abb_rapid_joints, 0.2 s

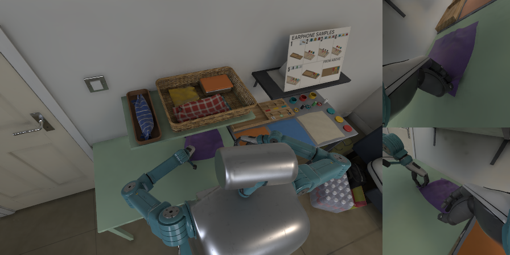R joints -1 76 -7 129 85 -38 19, 386 -232 122, -16 48 -86, 93 37 3, 15, tips 15 32 125, 21 62 125, 4 62 126. L joints 57 30 -74 106 32 -58 33, 478 30 13, 2 -2 -100, -74 67 -3, 4, tips 16 -39 122, 21 -57 123, 4 -60 124. Torso joints 242. Base. Camera -12 260 1095, 53 -24 -81, -33 -94 6
T_ROB_R: MoveAbsJ [-1.4,76.3,-7.4,129.3,84.8,-38.3,18.5], vmax, fine, tool0;
T_ROB_R: g_MoveTo 15.4;
T_ROB_R: Set_thumb [15.1,31.6,124.5];
T_ROB_R: Set_index [20.9,61.9,125.4];
T_ROB_R: Set_middle [3.8,62.0,125.7];
T_ROB_L: MoveAbsJ [56.7,30.3,-74.3,106.0,31.9,-58.0,33.4], vmax, fine, tool0;
T_ROB_L: g_MoveTo 4.2;
T_ROB_L: Set_thumb [16.3,-39.4,122.0];
T_ROB_L: Set_index [21.1,-57.1,123.3];
T_ROB_L: Set_middle [4.2,-60.1,124.0];
Set_torso [241.7];
Set_base [0.0,0.0,0.0];

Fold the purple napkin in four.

T_ROB_R: MoveAbsJ [-1.6,76.5,-7.2,129.5,84.8,-38.2,18.7], vmax, fine, tool0;
T_ROB_R: g_MoveTo 15.2;
T_ROB_R: Set_thumb [15.6,32.3,124.5];
T_ROB_R: Set_index [20.9,61.5,125.4];
T_ROB_L: MoveAbsJ [55.7,34.9,-75.3,111.4,31.0,-58.0,35.3], vmax, fine, tool0;
T_ROB_L: g_MoveTo 6.9;
T_ROB_L: Set_thumb [15.3,-36.4,123.0];
T_ROB_L: Set_index [21.1,-58.1,124.3];
T_ROB_L: Set_middle [4.2,-59.9,124.1];
Set_base [-0.1,0.0,0.0];
